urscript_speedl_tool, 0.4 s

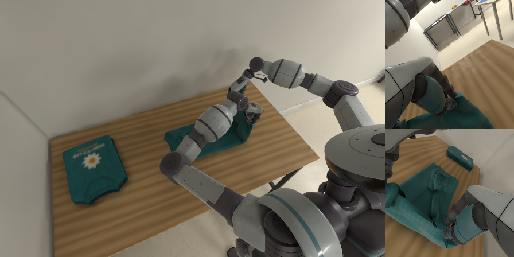R 297 919 911, 1 100 0, -92 1 -40, 0, tips 21 43 154, 30 64 155, 7 64 154. L 376 918 735, 9 99 5, -91 11 -41, 0, tips 22 -45 153, 31 -64 155, 7 -65 154. Base. Camera 1080, 2 81 59, 100 -3 0

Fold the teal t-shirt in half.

speedl(in_tool([0.000, 0.129, -0.106, 0.06, 0.00, 0.00]), a=5) # right
rq_move(255) # right
set_thumb([0.000, 0.000, 0.000]) # right
set_index([0.000, 0.000, 0.000]) # right
set_middle([0.000, 0.000, 0.000]) # right
speedl(in_tool([-0.001, 0.112, -0.118, 0.09, -0.02, 0.00]), a=5) # left
rq_move(255) # left
set_thumb([0.000, 0.000, 0.000]) # left
set_index([0.000, 0.000, 0.000]) # left
set_middle([0.000, 0.000, 0.000]) # left
set_base([0.000, 0.000, 0.000])
